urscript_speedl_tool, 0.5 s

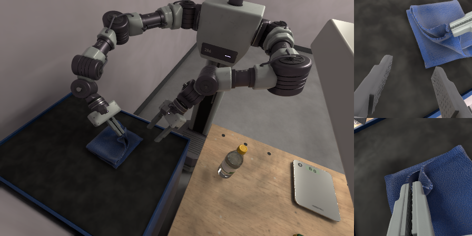R -174 562 370, 59 67 -45, -61 0 -80, 3. L -49 533 367, -62 70 -35, -51 -2 86, 60. Camera 613, 7 76 65, 100 -9 0

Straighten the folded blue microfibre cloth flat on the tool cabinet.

speedl(in_tool([-0.001, 0.001, -0.001, 0.00, 0.00, 0.00]), a=5) # right
rq_move(255) # right
speedl(in_tool([-0.014, 0.055, 0.096, 0.29, -0.19, -0.42]), a=5) # left
rq_move(195) # left
